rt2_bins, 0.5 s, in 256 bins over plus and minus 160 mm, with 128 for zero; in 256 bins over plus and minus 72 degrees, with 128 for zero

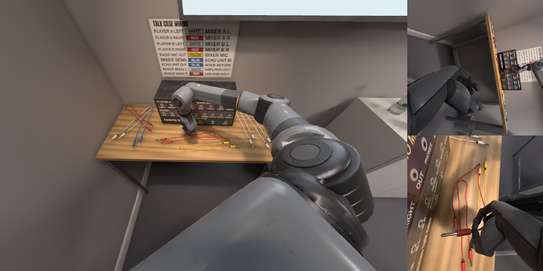R 595 -223 919, 52 26 -81, -72 -37 -58, 0, tips 17 36 108, 24 52 109, 6 44 70, -13 41 62. L 84 146 786, 21 -96 19, -87 -9 49, 24, tips 16 -27 124, 25 -67 125, 6 -67 125, -14 -67 121. Base. Head -32 52. Camera 113 -41 1490, 52 -33 -79, -54 -84 0

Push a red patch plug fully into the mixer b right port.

0 133 125 108 138 121 117 255 128 128 128 128 128 128 128 128 128 128 128 128 128 128 128 128 128 128 192 128 128 128 128 128 128 128 128 128 128 128 128 128 128 128 128 128
